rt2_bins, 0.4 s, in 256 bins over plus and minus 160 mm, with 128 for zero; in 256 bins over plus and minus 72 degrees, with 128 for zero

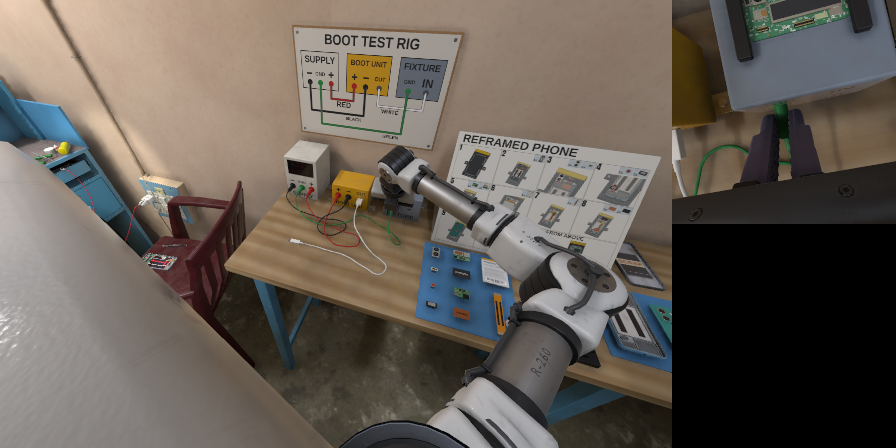R 821 281 54, 44 14 -89, 30 -95 0, 11. Base. Camera 235 50 548, 59 44 -68, 60 -80 0

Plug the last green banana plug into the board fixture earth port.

0 122 128 128 127 130 129 207 128 128 128
